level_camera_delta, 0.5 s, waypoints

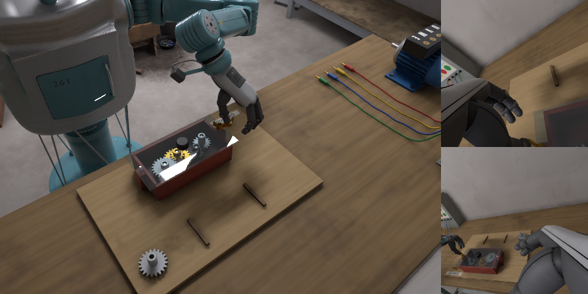R -417 361 489, 61 56 56, 55 21 -81, 96, tips 15 -12 123, 21 106 124, 4 106 125. L 52 563 583, 0 100 0, -91 0 42, 33, tips 12 -23 124, 24 -71 125, 6 -71 125. Camera 655, 2 74 67, 100 -3 0

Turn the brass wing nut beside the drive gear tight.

R500500500 L497501487500490500498t504498500i500500500m500500500
